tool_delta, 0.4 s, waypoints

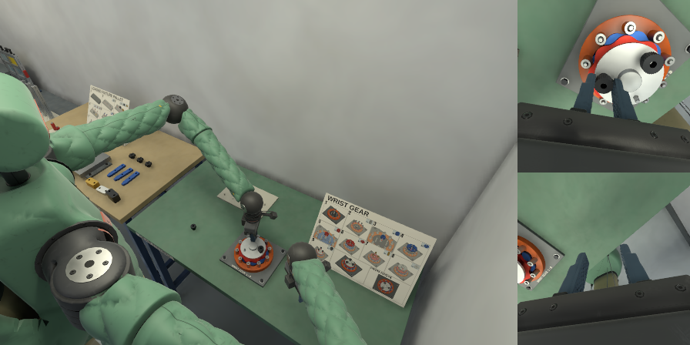R 103 976 483, 0 100 0, 41 0 -91, 48. L -50 1061 774, 0 100 0, -23 0 -97, 25. Base. Camera 1159, -2 67 74, 100 3 0

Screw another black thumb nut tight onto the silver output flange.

R500500500499500499500 L499500500500499510515 B500500500
